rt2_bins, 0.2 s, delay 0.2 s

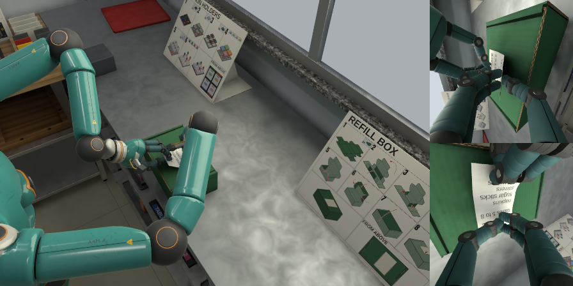R 611 -37 113, 6 50 -87, 4 87 50, 0, tips 0 -4 145, 12 4 146, -12 4 146. L 533 -27 117, 81 -5 -59, -59 3 -81, 0, tips 0 7 145, 12 -6 146, -12 -6 146. Base. Camera 261 -739 948, 37 59 -72, 84 -54 0

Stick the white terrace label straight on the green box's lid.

0 128 128 122 128 128 128 255 128 129 127 128 126 127 128 126 127 128 128 128 128 128 128 255 128 128 128 128 128 128 128 128 128 128 128 128
